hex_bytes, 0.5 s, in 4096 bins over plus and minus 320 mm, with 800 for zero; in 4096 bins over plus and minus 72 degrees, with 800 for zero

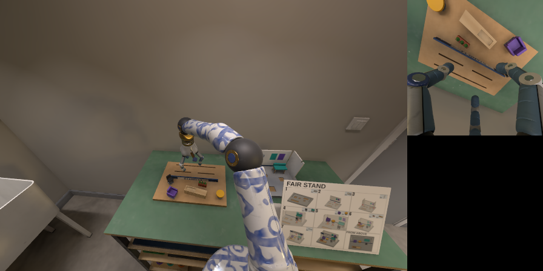R -74 568 532, 2 100 4, -99 2 11, 88, tips 0 -52 147, 45 26 146, -45 26 147. Base. Camera 1621, 0 58 81, 100 0 0

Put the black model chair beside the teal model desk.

871AD697B7EE845616615800800800800800800800800800800800800
